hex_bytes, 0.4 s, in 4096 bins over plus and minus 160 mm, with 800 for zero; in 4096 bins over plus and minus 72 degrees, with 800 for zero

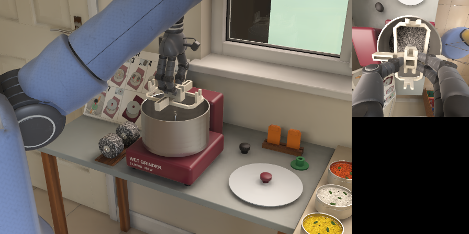R -15 584 1349, -1 100 -1, -51 -1 -86, 26, tips 0 -25 176, 15 24 178, -15 24 178. Base. Camera 867, -1 46 89, 100 2 0

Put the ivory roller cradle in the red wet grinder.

81E7F585C8018037E4EDE800800800800800800800800800800800800
